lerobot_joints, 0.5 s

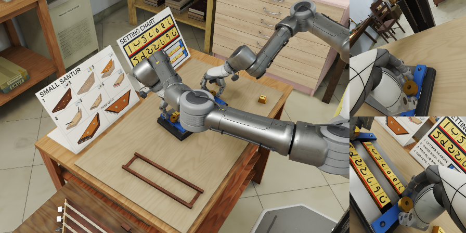R joints 77 53 -90 121 40 -66 87, 626 -96 894, -1 -1 -100, 98 21 -1, 32, tips 15 26 133, 27 74 135, 6 75 135, -11 46 60. L joints 84 30 -77 52 125 -101 -110, 677 130 896, -3 4 -100, 87 49 -1, 35, tips 14 -24 133, 26 -75 136, 6 -75 135, -11 -46 60. Torso joints 679. Base. Camera 116 920 1843, 41 -59 -70, -82 -57 0
{"right_j1.pos": 77.0, "right_j2.pos": 53.5, "right_j3.pos": -89.8, "right_j4.pos": 121.4, "right_j5.pos": 39.9, "right_j6.pos": -65.8, "right_j7.pos": 87.0, "right_grip.pos": 31, "right_thumb_x.pos": 14.6, "right_thumb_y.pos": 25.8, "right_thumb_z.pos": 133.0, "right_index_x.pos": 26.7, "right_index_y.pos": 74.1, "right_index_z.pos": 134.6, "right_middle_x.pos": 6.4, "right_middle_y.pos": 74.6, "right_middle_z.pos": 134.6, "right_ring_x.pos": -10.7, "right_ring_y.pos": 46.4, "right_ring_z.pos": 59.9, "left_j1.pos": 83.8, "left_j2.pos": 29.7, "left_j3.pos": -77.0, "left_j4.pos": 51.7, "left_j5.pos": 125.1, "left_j6.pos": -101.0, "left_j7.pos": -109.8, "left_grip.pos": 34, "left_thumb_x.pos": 14.3, "left_thumb_y.pos": -23.8, "left_thumb_z.pos": 133.2, "left_index_x.pos": 26.4, "left_index_y.pos": -75.3, "left_index_z.pos": 135.8, "left_middle_x.pos": 6.2, "left_middle_y.pos": -74.6, "left_middle_z.pos": 135.1, "left_ring_x.pos": -10.7, "left_ring_y.pos": -46.3, "left_ring_z.pos": 60.1, "t1.pos": 678.8, "forward.pos": 0.0, "left.pos": 0.0, "turn_left.pos": 0.0}

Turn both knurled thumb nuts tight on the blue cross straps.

{"right_j1.pos": 91.6, "right_j2.pos": 57.6, "right_j3.pos": -104.9, "right_j4.pos": 113.4, "right_j5.pos": 78.8, "right_j6.pos": -24.3, "right_j7.pos": 18.1, "right_grip.pos": 32, "right_thumb_x.pos": 14.6, "right_thumb_y.pos": 25.8, "right_thumb_z.pos": 134.0, "right_index_x.pos": 25.9, "right_index_y.pos": 76.1, "right_index_z.pos": 135.5, "right_middle_x.pos": 6.4, "right_middle_y.pos": 75.6, "right_middle_z.pos": 135.6, "right_ring_x.pos": -10.6, "right_ring_y.pos": 43.3, "right_ring_z.pos": 70.4, "left_j1.pos": 82.2, "left_j2.pos": 47.2, "left_j3.pos": -81.3, "left_j4.pos": 77.2, "left_j5.pos": 130.2, "left_j6.pos": -64.5, "left_j7.pos": -67.2, "left_grip.pos": 33, "left_thumb_x.pos": 14.5, "left_thumb_y.pos": -25.0, "left_thumb_z.pos": 134.1, "left_index_x.pos": 25.3, "left_index_y.pos": -76.4, "left_index_z.pos": 135.6, "left_middle_x.pos": 6.2, "left_middle_y.pos": -75.9, "left_middle_z.pos": 134.9, "left_ring_x.pos": -10.6, "left_ring_y.pos": -43.9, "left_ring_z.pos": 69.8, "t1.pos": 676.1, "forward.pos": -0.1, "left.pos": 0.0, "turn_left.pos": 0.0}
